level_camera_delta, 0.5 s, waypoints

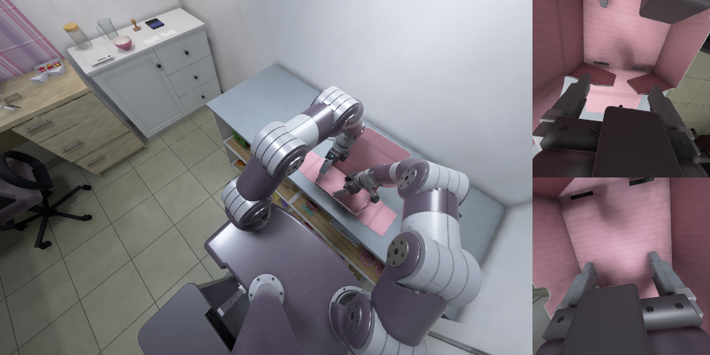R 364 776 336, -19 96 20, 71 0 70, 84. L 292 710 422, -7 99 -8, -70 -11 -71, 93. Base. Camera 794, 0 89 45, 100 0 0

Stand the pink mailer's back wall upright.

R499502500499500501501 L493516491506500494492 B500500500
